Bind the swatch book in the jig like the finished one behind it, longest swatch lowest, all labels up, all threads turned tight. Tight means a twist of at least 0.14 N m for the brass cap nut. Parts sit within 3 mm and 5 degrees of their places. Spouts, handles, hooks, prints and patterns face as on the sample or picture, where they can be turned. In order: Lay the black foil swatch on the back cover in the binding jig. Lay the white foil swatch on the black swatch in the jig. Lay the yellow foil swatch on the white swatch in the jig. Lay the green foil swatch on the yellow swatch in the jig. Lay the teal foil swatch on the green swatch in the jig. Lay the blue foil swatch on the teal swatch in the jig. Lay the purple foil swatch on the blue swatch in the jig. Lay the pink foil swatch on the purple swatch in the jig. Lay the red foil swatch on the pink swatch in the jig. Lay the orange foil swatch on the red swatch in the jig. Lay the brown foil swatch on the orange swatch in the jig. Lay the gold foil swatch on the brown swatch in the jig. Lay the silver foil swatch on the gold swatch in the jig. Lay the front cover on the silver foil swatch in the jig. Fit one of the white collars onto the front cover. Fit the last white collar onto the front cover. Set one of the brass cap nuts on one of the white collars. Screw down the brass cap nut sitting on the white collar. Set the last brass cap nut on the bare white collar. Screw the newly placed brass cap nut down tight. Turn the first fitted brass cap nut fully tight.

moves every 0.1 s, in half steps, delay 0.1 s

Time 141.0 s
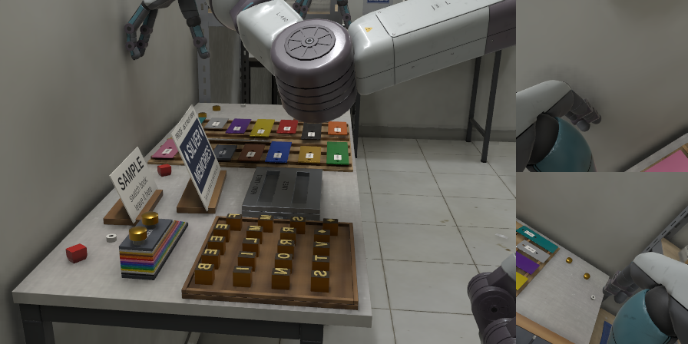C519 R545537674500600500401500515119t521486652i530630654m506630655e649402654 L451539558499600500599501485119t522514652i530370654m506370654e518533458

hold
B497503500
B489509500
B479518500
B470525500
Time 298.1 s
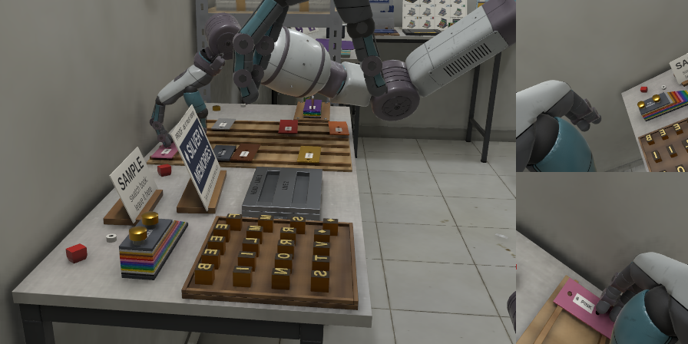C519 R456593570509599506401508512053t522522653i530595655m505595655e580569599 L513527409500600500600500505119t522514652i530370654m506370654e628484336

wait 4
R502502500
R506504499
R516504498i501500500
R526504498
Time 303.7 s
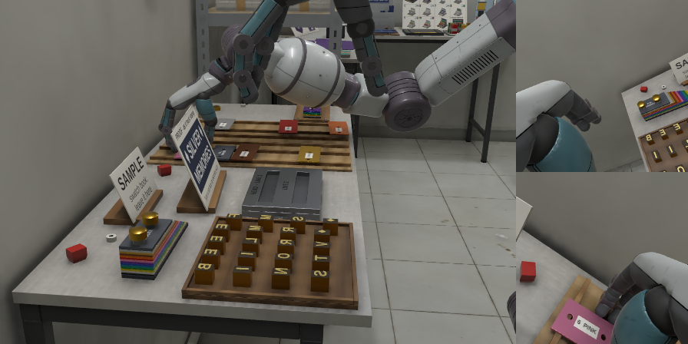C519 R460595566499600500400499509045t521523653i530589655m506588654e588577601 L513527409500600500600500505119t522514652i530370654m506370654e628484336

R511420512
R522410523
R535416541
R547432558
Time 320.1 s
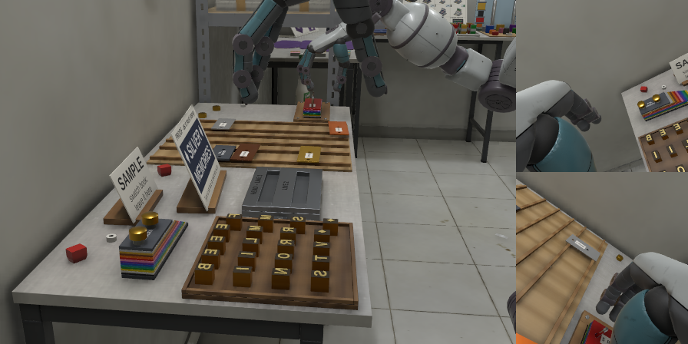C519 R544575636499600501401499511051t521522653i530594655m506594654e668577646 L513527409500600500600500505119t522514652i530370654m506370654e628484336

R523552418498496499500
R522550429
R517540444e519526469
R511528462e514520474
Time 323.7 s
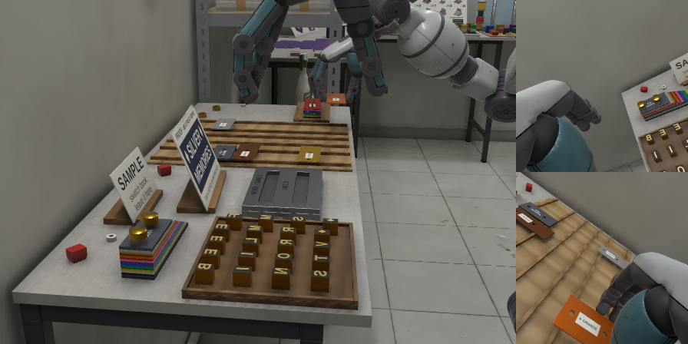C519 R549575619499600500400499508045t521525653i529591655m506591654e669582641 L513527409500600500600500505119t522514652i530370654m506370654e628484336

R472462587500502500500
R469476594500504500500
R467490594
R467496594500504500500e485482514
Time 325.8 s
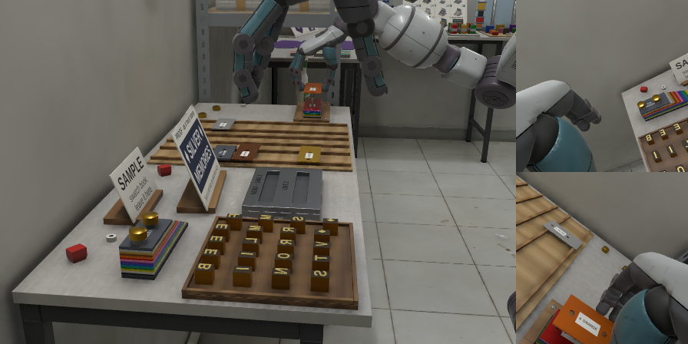C519 R538579656498600504400498509045t521525653i529591655m506591654e666574648 L513527409500600500600500505119t522514652i530370654m506370654e628484336

R500506500
hold
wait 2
R502500500
R502504500
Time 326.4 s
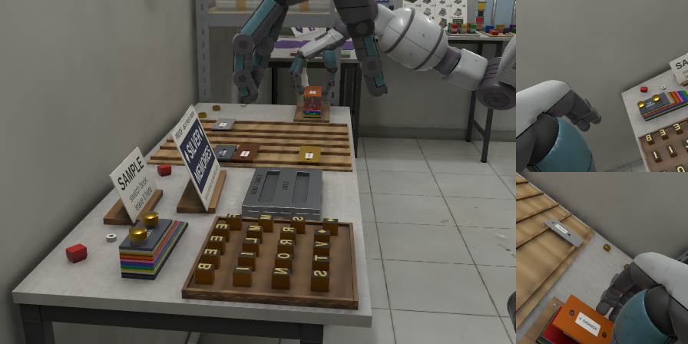C519 R538581656498600504400498510045t521525653i529591655m506591654e667575648 L513527409500600500600500505119t522514652i530370654m506370654e628484336

R500506500
R500510500
R500512500
R500520500
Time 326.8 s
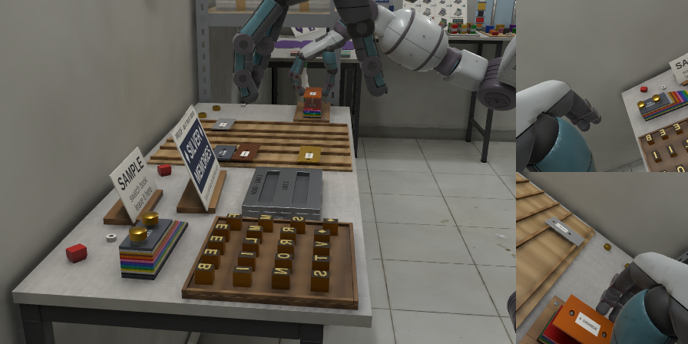C519 R538582656498600504400498510045t521525653i529591655m506591654e667575647 L513527409500600500600500505119t522514652i530370654m506370654e628484336

R500524500
R500528500
R500526500t499502500
R500518500t500501500i500499500
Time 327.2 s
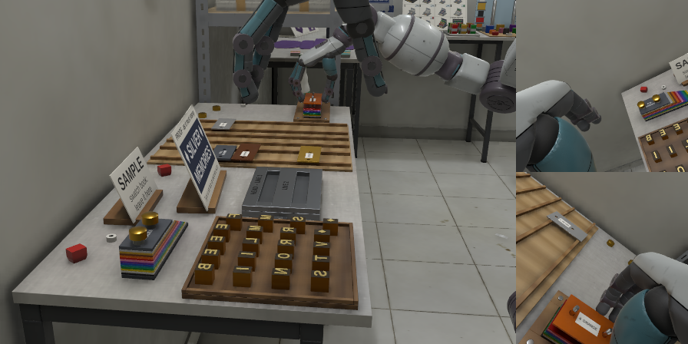C519 R538587656498600504400498510045t521525653i529591655m506591654e669577646 L513527409500600500600500505119t522514652i530370654m506370654e628484336

Rt500499500i500501500m500501500
hold
Rt500499500i500501500m500502500
Rt500499500i500502500
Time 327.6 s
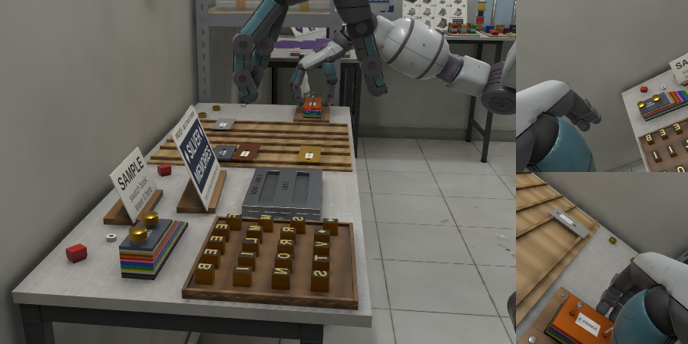C519 R538589656498600504400498509047t521524654i529592655m506591654e669577645 L513527409500600500600500505119t522514652i530370654m506370654e628484336

Rt500497500i500503500m500503500
Rt500496500i500503500m500503500
hold
hold
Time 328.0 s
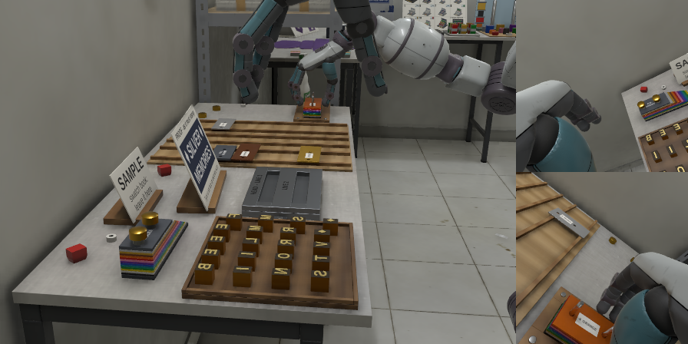C519 R538589656498600504400498509053t521522654i529595655m506594655e669577645 L513527409500600500600500505119t522514652i530370654m506370654e628484336

hold
hold
R500482500
R500460498e486492510
R496436491
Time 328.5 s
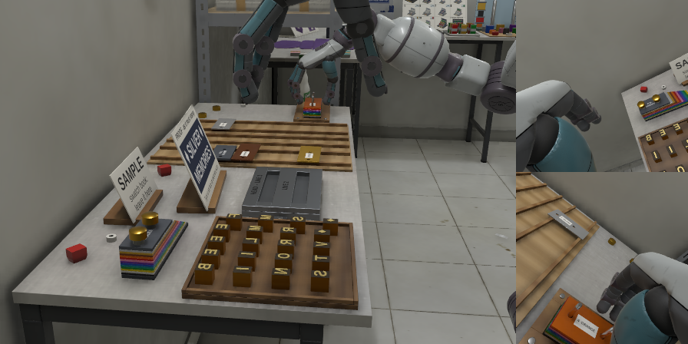C519 R538586656498600504400498510055t521520654i529595655m506595655e669577646 L513527409500600500600500505119t522514652i530370654m506370654e628484336

R488426478t501501500i500499500m500499500
R470434452
R455458425
R445480410498502500500t500501500
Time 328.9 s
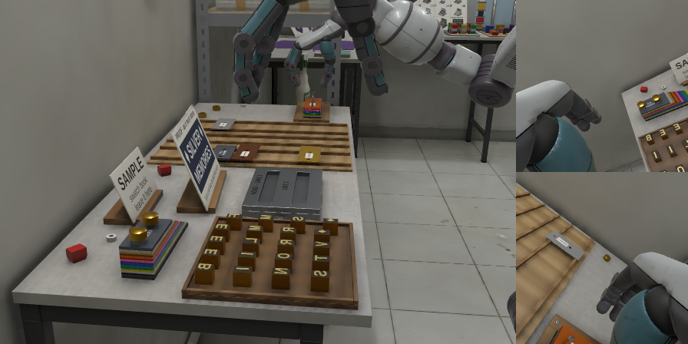C519 R534573649498600504400498510054t521521654i529595655m506595655e661573649 L513527409500600500600500505119t522514652i530370654m506370654e628484336

R442496407e429520472
R442504405497502503500e429528464
R442502405e431526461
R444504407499502504500
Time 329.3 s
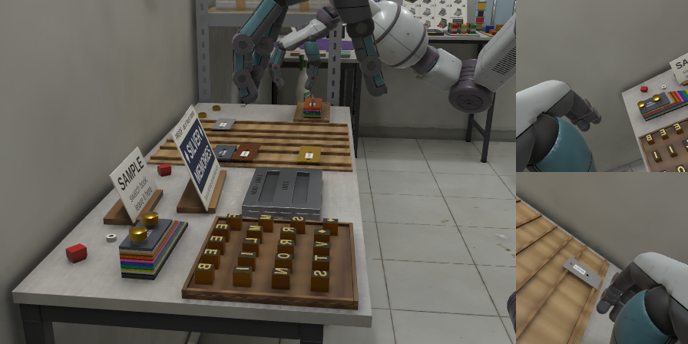C519 R522572629498600503401497512053t521521654i529595655m506594654e646576645 L513527409500600500600500505119t522514652i530370654m506370654e628484336

R444502407499502504500
R444506407499502502500
R442504407499502502500
R442506405499502504500
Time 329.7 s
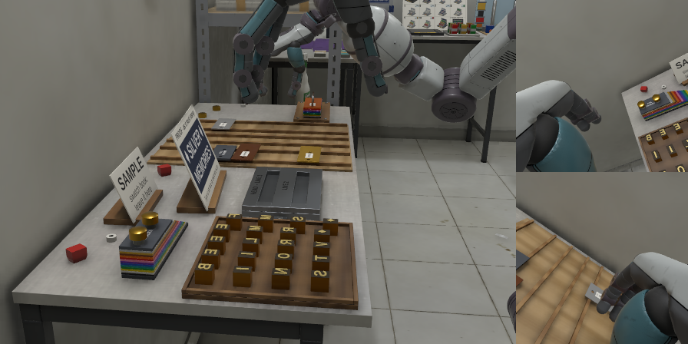C519 R510573609496600503401496513053t521521654i529595655m506594654e631580636 L513527409500600500600500505119t522514652i530370654m506370654e628484336

R444510405499502504500
R445516409499502504500
R445524410499502504500
R448536412499502502500
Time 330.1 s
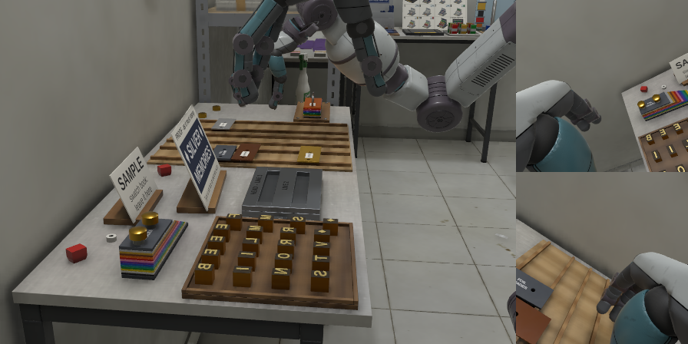C519 R497576589494600502401493515053t521521654i529595655m506594654e617583624 L513527409500600500600500505119t522514652i530370654m506370654e628484336

R449544416499502502500
R452544423499502502500
R459540432
R469532448
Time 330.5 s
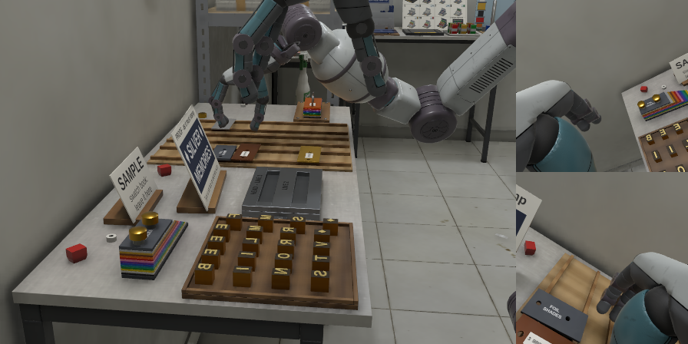C519 R487585572493600502402493517053t521521654i529595655m506594654e608587610 L513527409500600500600500505119t522514652i530370654m506370654e628484336

R479524464
R490512484
hold
hold
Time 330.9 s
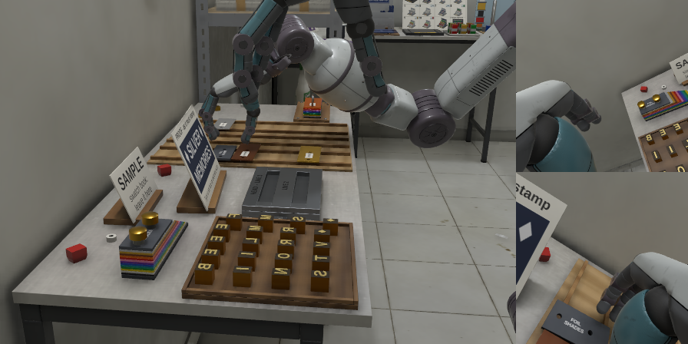C519 R483589566493600502402492517053t521521654i529595655m506594654e605588604 L513527409500600500600500505119t522514652i530370654m506370654e628484336

hold
R500506500
R500510500
R500512500
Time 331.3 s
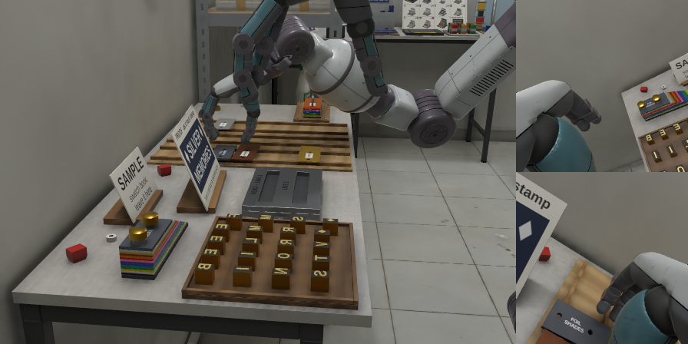C519 R483590566492600502402492516053t521521654i529595655m506594654e605588604 L513527409500600500600500505119t522514652i530370654m506370654e628484336

R500510500499500502500
R500508500
R500506500500500500500
R500504500
